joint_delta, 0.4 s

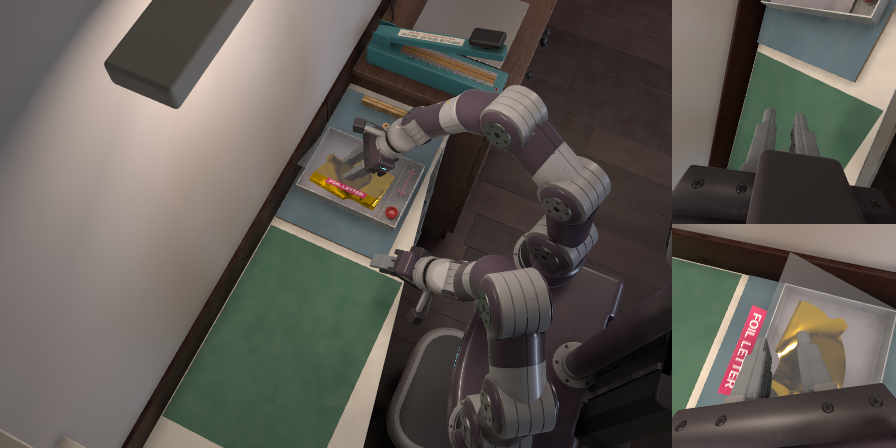R joints 19 12 41 93 -96 -27 -121, 527 -242 128, 56 28 -78, 45 -90 0, 30. L joints -56 4 31 126 65 -37 -99, 366 -44 161, 73 -10 -67, -68 -14 -72, 20. Torso joints 627. Base. Camera 249 422 1419, 18 -37 -91, -91 -42 0

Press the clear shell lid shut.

R474522585444619510388500 L500498504498500500500500 B500500500
